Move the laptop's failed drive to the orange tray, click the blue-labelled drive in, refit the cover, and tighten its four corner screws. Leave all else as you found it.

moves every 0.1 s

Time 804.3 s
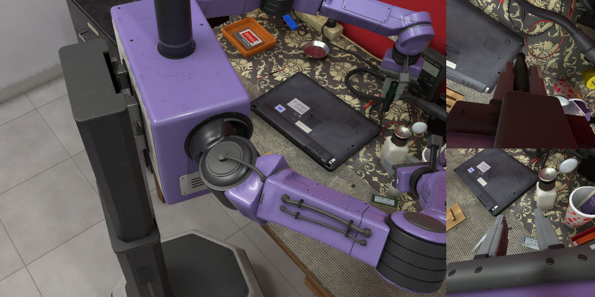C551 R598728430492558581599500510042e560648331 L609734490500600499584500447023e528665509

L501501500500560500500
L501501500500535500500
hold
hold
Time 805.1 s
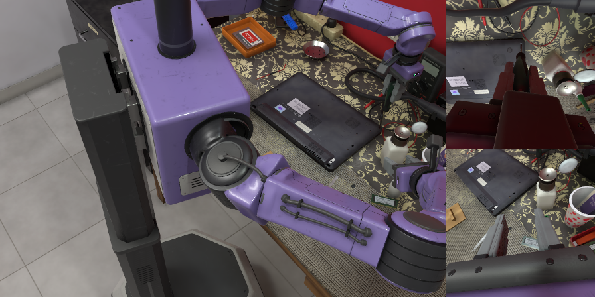C551 R598728430492558581599500510042e560648331 L609734490499600500546500411023e529664508

hold
hold
hold
hold
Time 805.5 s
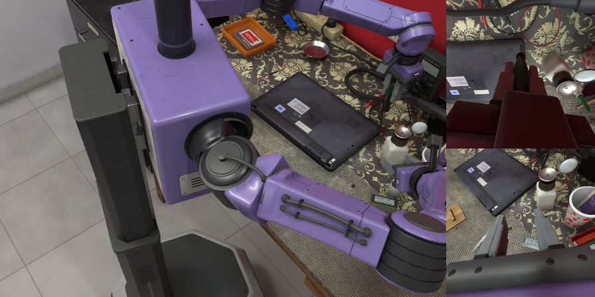C551 R598728430492558581599500510042e560648331 L609734490499600500546500411023e529664508

L500499500
L500496500500496500500
L500496500500475500500
L500496500500451500500
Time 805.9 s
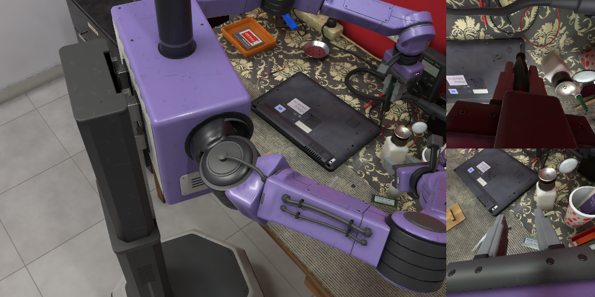C551 R598728430492558581599500510042e560648331 L609734490499600500548500412023e529664508

L499498500500431500500
L499499500500422500500
L499499500500418500500
L500499500500417500500e499507502
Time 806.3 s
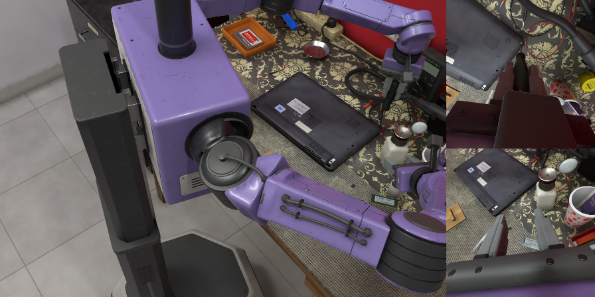C551 R598728430492558581599500510042e560648331 L609733490499600499593500462023e529664509

L500500500500416500500
L500500499500416500500
L500500499501416500500
L500500499501416500500
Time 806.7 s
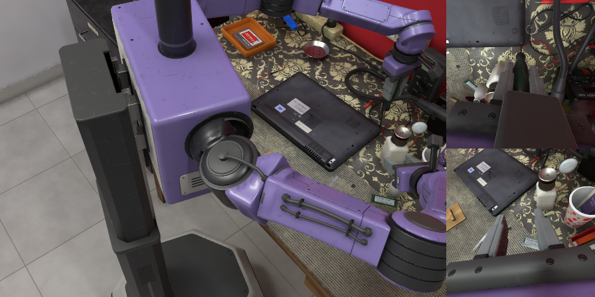C551 R598728430492558581599500510042e561648331 L609733490500600499582501558023e528666509

L500499499501416500500
L500499499500415500500
L500500500500415500500
L500500500500415500500
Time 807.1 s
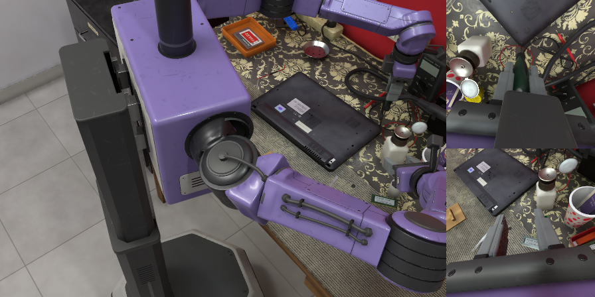C551 R598728430492558581599500510042e561648331 L609733489500600500506500600023e528668509

L500500500500416500500
L500499500501416500500
L500500500501416500500
L500500500500416500500
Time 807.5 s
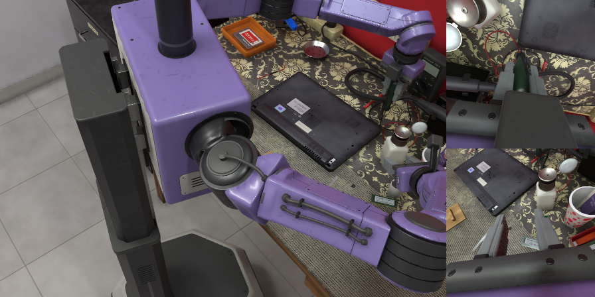C551 R598728430492558581599500510042e561648331 L609733489500600500425500567023e528669509

L500500500500416500500
L500500501500416500500e500509497
L500499501500415501500
L500500501500415501500
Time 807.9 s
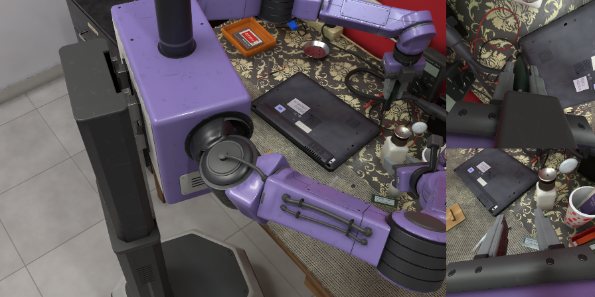C551 R598728430492558581599500510042e561648331 L609733490500600500401500484023e528671508

L500500501500415501500
L500500501500416500500
L499500500500416500500
L499500500500420500500
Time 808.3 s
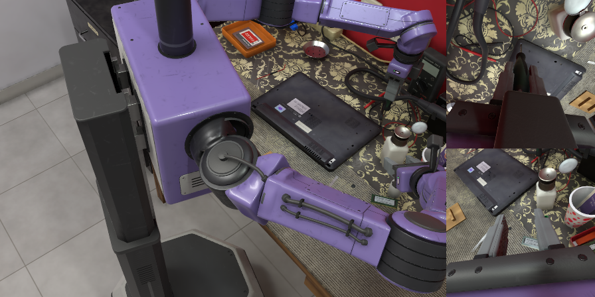C551 R598728430492558581599500510042e561648331 L609733490499600500442499418023e528673508

L499500501500441500500
L500499501500465500500
hold
L500500500
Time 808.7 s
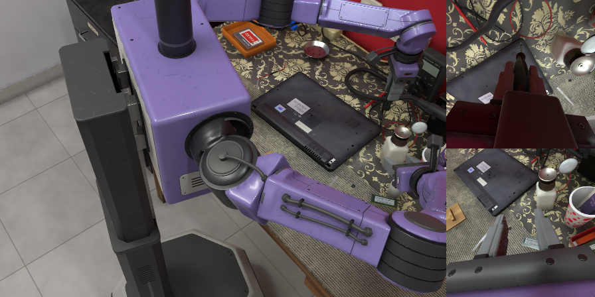C551 R598728430492558581599500510042e561648331 L609733490500600499499499400023e527674508

L499500500500498500500
hold
hold
hold
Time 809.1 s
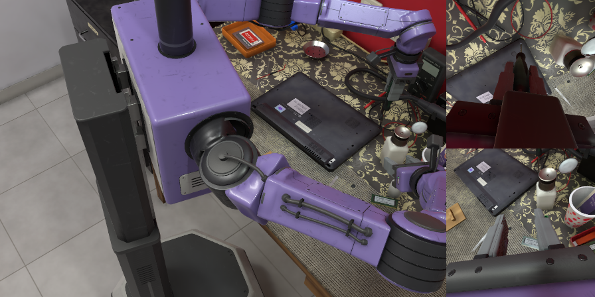C551 R598728430492558581599500510042e561648331 L609733490500600499502499400023e527674508

L500502500
L500504500500504500500
L500505499500525500500
L500503499500549500500
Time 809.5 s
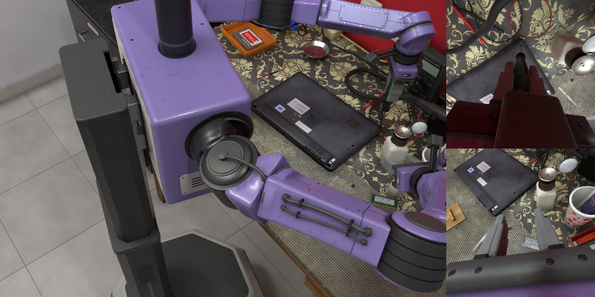C551 R598728430492558581599500510042e561648331 L609734490499600499497499400023e527674508

L500501500500569500500
L500502500500579500500
L500502500500582500500
L500502500500583500500
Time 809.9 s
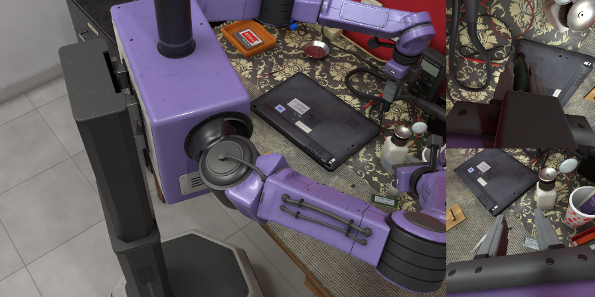C551 R598728430492558581599500510042e561648331 L609734490499600500421499439023e528672508

L500502500500584500500
L500502500500584500500
L500502500500584500500
L500502500500584500500
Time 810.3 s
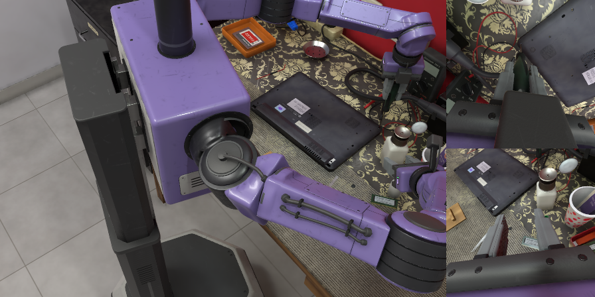C551 R598728430492558581599500510042e561648331 L609734490500600500403499523023e528670508

L500502500500585500500
L500502500499585500500
L500502500499585500500
L500502500499584500500e498500502
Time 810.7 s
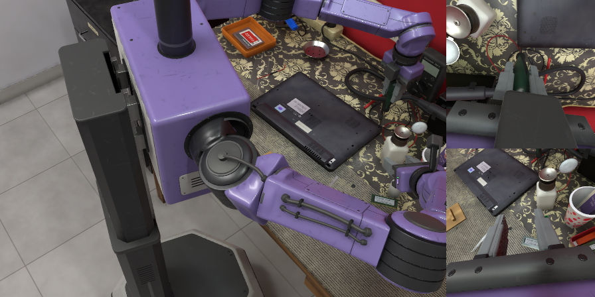C551 R598728430492558581599500510042e561648331 L609734490500600500457500591023e528669508

L500502500500584500500
L500502500500584500500
L500502500499584500500
L500502501499584500500
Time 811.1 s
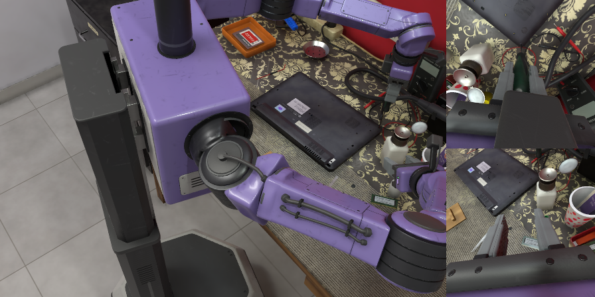C551 R598728430492558581599500510042e561648331 L609734489500600500534500594023e528668509

L500502501499584500500
L500502501499584500500
L500502500500585500500
L500502500500585500500
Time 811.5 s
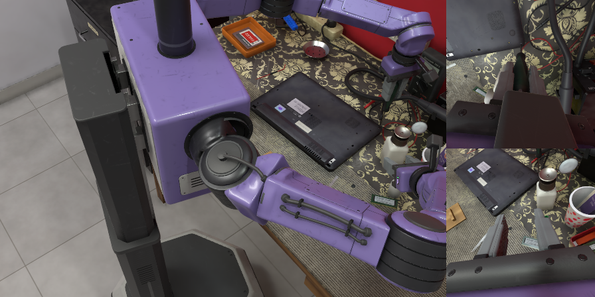C551 R598728430492558581599500510042e561648331 L609734490500600500598500522023e528666509

L500502500500585500500
L500502501499584500500
L500502501499584500500
L501502500499580500500
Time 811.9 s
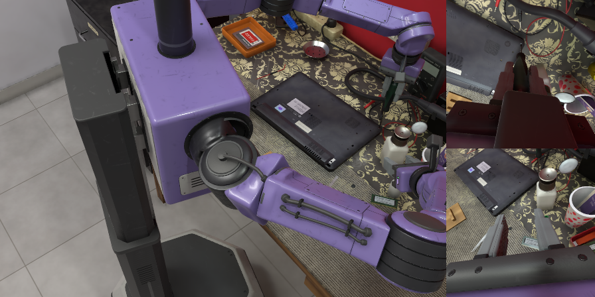C551 R598728430492558581599500510042e561648331 L609734490500600499578500437023e528665509

L501502500500560500500
hold
hold
hold
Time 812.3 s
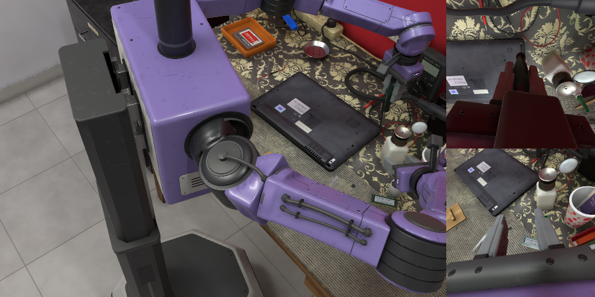C551 R598728430492558581599500510042e561648331 L609734490499600500547500412023e529664508

hold
hold
L500499500
L500496500500496500500
L500496500500475500500
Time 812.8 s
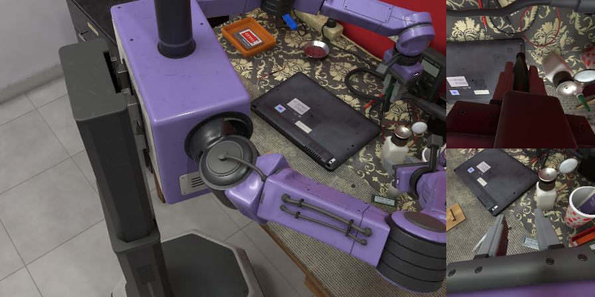C551 R598728430492558581599500510042e561648331 L609734490499600500546500411023e529664508

L500496500500451500500
L499498500500431500500
L499499500500421500500
L499500500500418500500e499507503
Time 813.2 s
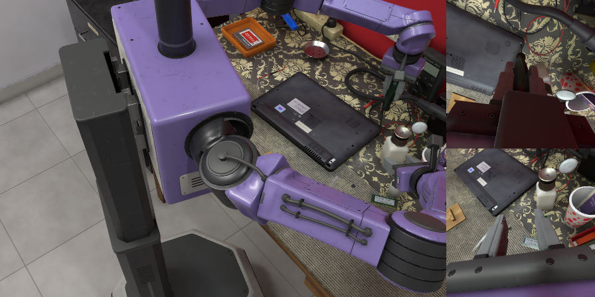C551 R598728430492558581599500510042e561648331 L609733490499600500588500453023e529664509

L500500500500416500500
L500500499500416500500
L500499499500416500500
L500499499501416500500
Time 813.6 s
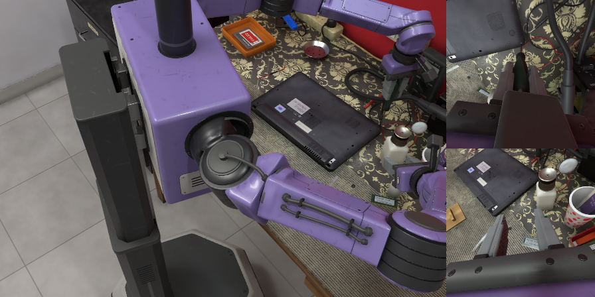C551 R598728430492558581599500510042e561648331 L609733490500600499592501539023e528666509

L500499499501416500500
L500500499501416500500
L500500499500416500500
L500500500500416500500
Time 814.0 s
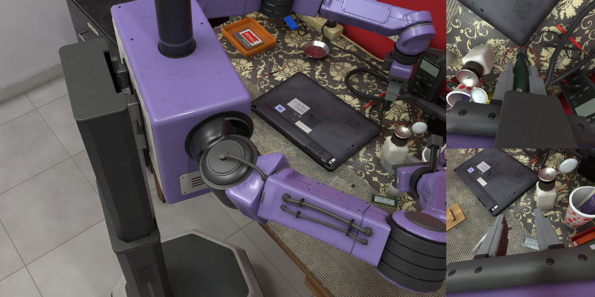C551 R598728430492558581599500510042e561648331 L609733489500600500528500596023e528667509

L501500500500416500500
L501500501500416500500
L501500500500415500500
L500499501501415500500
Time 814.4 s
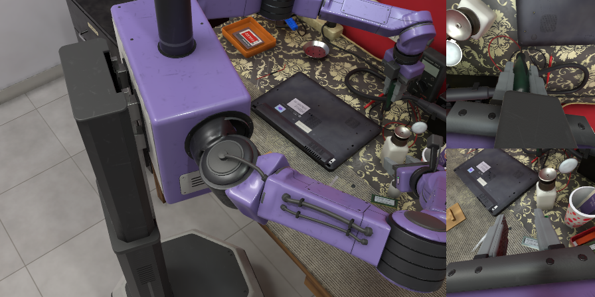C551 R598728430492558581599500510042e561648331 L609733489500600500452500588023e528668509

L500500501501415501500e499508496
L500500500500416501500
L500500500500416500500
L500499501500416500500
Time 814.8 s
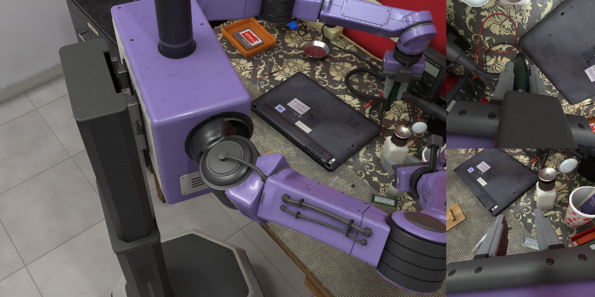C551 R598728430492558581599500510042e561648331 L610733490500600500400500506023e528671508

L499500501500416500500
L499500501500416500500
L499500501500416500500
L499500500500415501500
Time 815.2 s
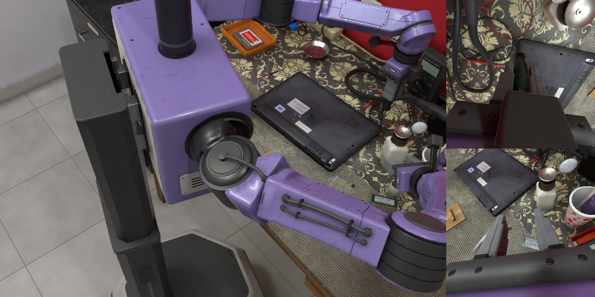C551 R598728430492558581599500510042e561648331 L609733490500600500433500426023e528672508

L499500500500419501500
L499500500500440500500
L500499500500465500500
hold
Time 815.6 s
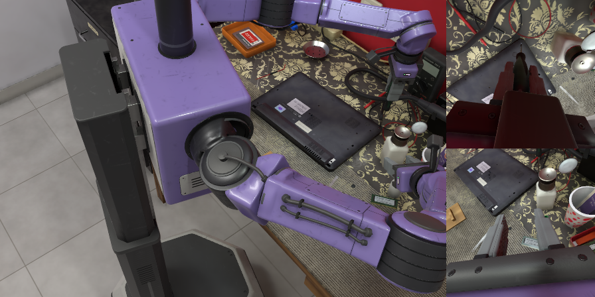C551 R598728430492558581599500510042e561648331 L609733490500600500497500400023e527674508

hold
hold
hold
L500502500
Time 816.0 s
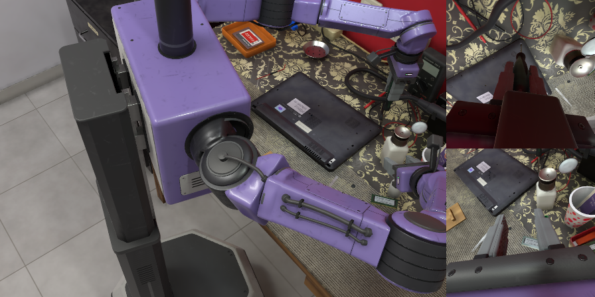C551 R598728430492558581599500510042e561648331 L609733490499600499502499400023e527674508

L499504500500504500500
L499505500500524500500
L499503499500549500500
L500502499500569500500
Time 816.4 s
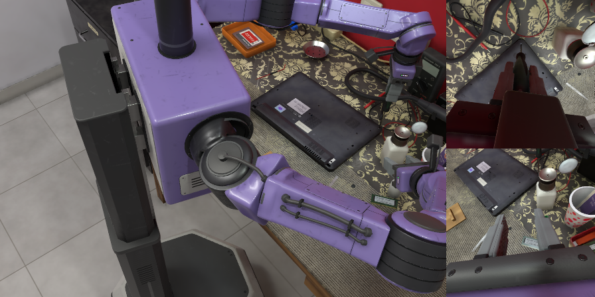C551 R598728430492558581599500510042e561648331 L609734490499600500474500404023e527674507

L500502499500579499500
L500502500500582500500
L500502500500583500500
L500502500500584500500
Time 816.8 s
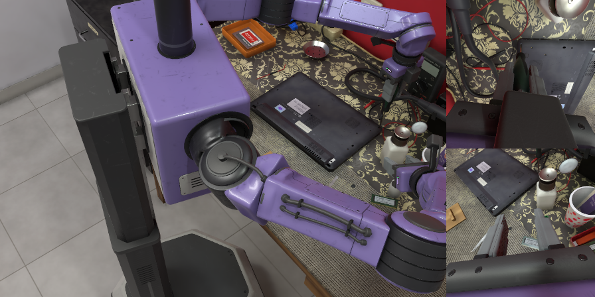C551 R598728430492558581599500510042e561648331 L609734490500600500415500448023e528672508

L500502500500584500500
L500502500499584500500
L500502500499584500500
L500502500499584500500
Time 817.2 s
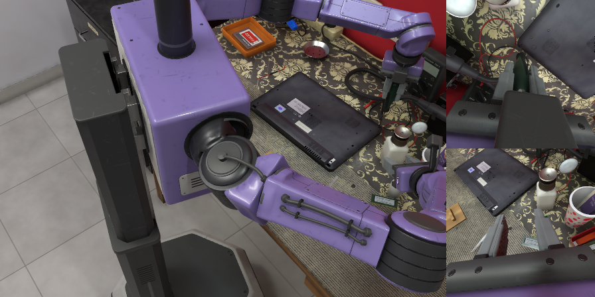C551 R598728430492558581599500510042e561648331 L609734490500600500406500534023e528670508

L500502500500584500500e499500501
L500502500500585500500
L500502500500585499500
L500502501499585500500
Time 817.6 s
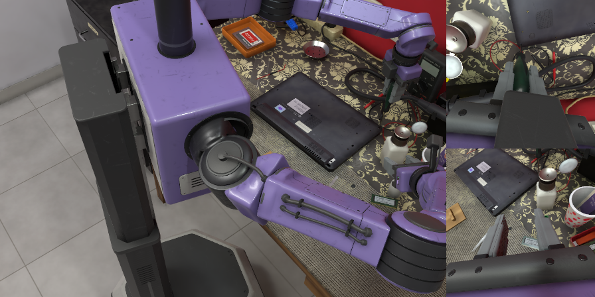C551 R598728430492558581599500510042e561648331 L609734489500600500468500595023e528669509

L500502501499584500500
L500502501499584500500
L500502500500584500500
L500502500500584499500
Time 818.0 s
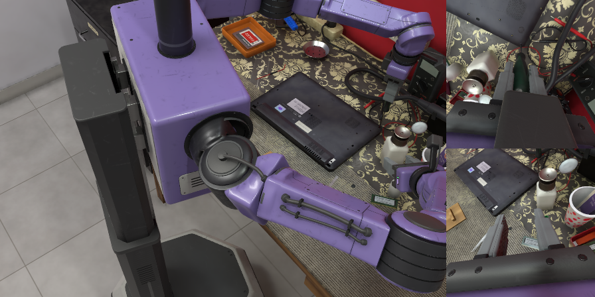C551 R598728430492558581599500510042e561648331 L609734490500600500563500578023e528668509

L500502500500584499500
L500502501499584500500
L501502500499585500500
L501502500500585500500
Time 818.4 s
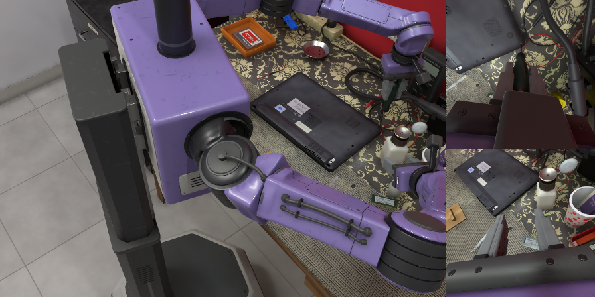C551 R598728430492558581599500510042e561648331 L609734490500600499600500500023e528666509

L501502500500585500500
L501502500500584500500
L501502500499580500500
L500502500499559500500
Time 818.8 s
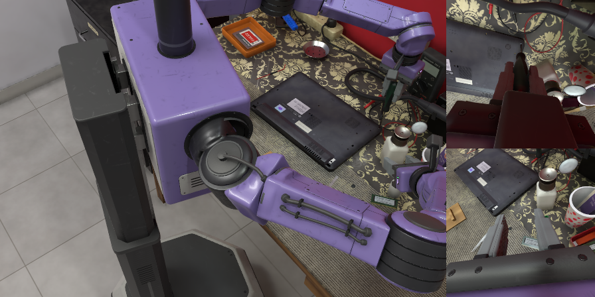C551 R598728430492558581599500510042e561648331 L609734490499600500571500429023e529665508

L500502500500535500500
hold
hold
L500502500500502500500
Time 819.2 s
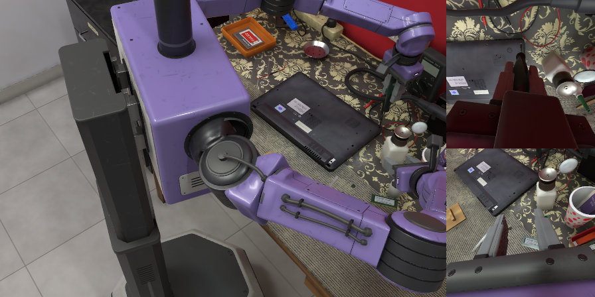C551 R598728430492558581599500510042e561648331 L609734490499600500546500411023e529664508

hold
hold
hold
L500499500
L500496500500495500500
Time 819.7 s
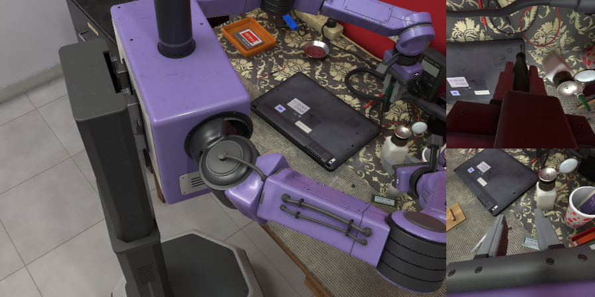C551 R598728430492558581599500510042e561648331 L609734490499600500545500411023e529664508

L500496500500474500500
L500496500500450500500
L499498500500431500500
L499499500500421500500
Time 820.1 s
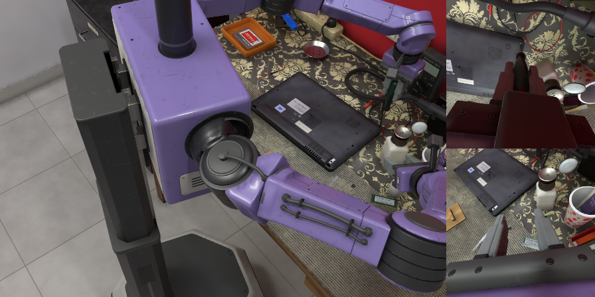C551 R598728430492558581599500510042e561648331 L609733490499600500569500428023e529664508

L499500500500418500500e498507504
L500500500500417500500
L500500500500416500500
L500499499500416500500
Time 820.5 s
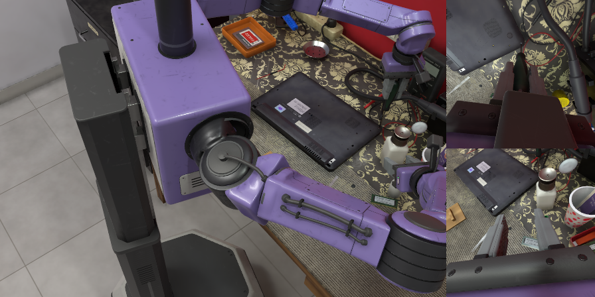C551 R598728430492558581599500510042e561648331 L609733490500600499599500517023e528666509

L499500499500416500500
L500500499500416500500
L500500499500416500500
L500499500500416500500
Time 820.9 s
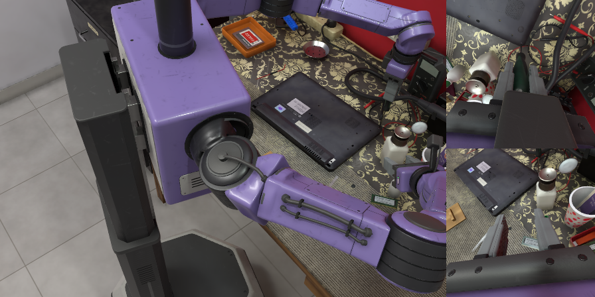C551 R598728430492558581599500510042e560648331 L609733490500600499548501587023e528667510

L500499500501416500500
L500500500501415501500
L500500500500415501500
L500500500500415500500
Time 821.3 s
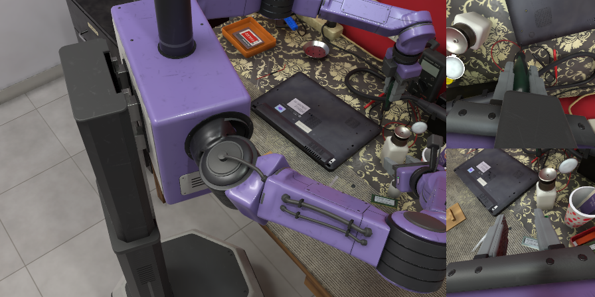C551 R598728430492558581599500510042e561648331 L609733490500600500462500592023e528668509

L500499500500416500500
L500499500500416500500e500508498
L500500500500416500500
L500500500500416501500
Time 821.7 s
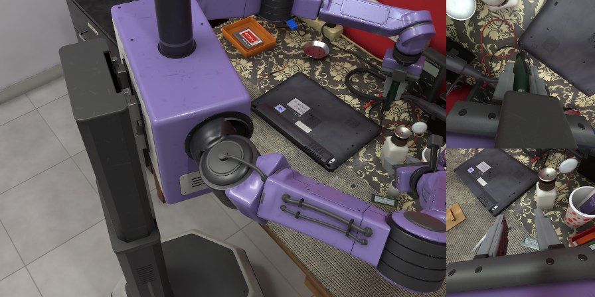C551 R598728430492558581599500510042e561648331 L609733490500600500404500528023e528670509

L500500500500416501500
L500500500500416501500
L500500501501416500500
L500500501501415500500
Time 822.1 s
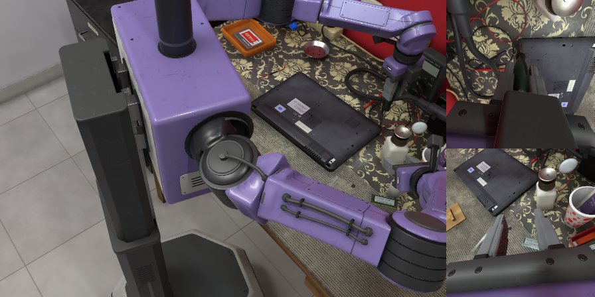C551 R598728430492558581599500510042e561648331 L609733489499600500418499443023e528672508

L500500501500415500500
L499500500500420500500
L499500500500441500500
L500499500500465500500
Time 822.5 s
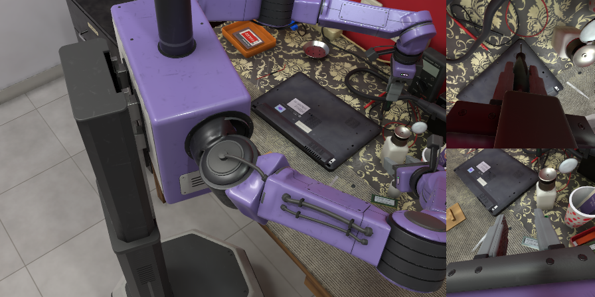C551 R598728430492558581599500510042e561648331 L609733490500600500488500401023e527674508

hold
hold
hold
hold
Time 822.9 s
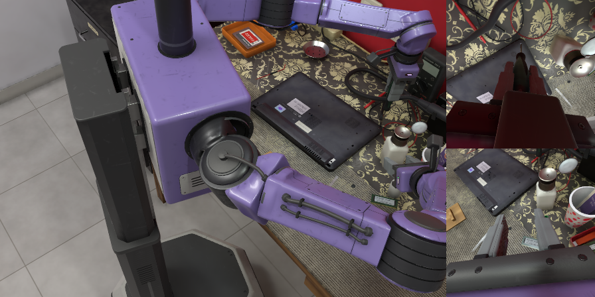C551 R598728430492558581599500510042e561648331 L609733490500600500502500400023e527674507

L499503500
L499505500500504500500
L499505500500524500500
L500503500500549500500
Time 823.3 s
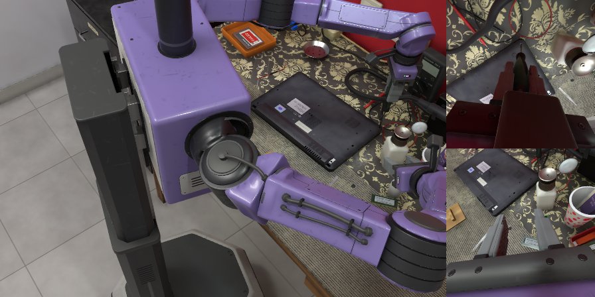C551 R598728430492558581599500510042e561648331 L609734490500600500491500400023e527674507

L500502500500569500500
L500502500500579500500
L500502500500582500500
L500502500499584500500
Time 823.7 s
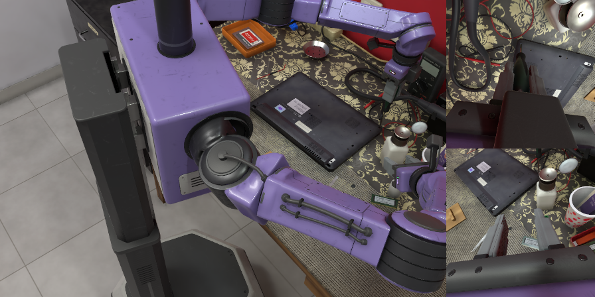C551 R598728430492558581599500510042e561648331 L609734490500600500421500438023e528672508

L500502500499584500500e500499501
L500502500499584500500
L499502500500584499500
L499502500500585499500
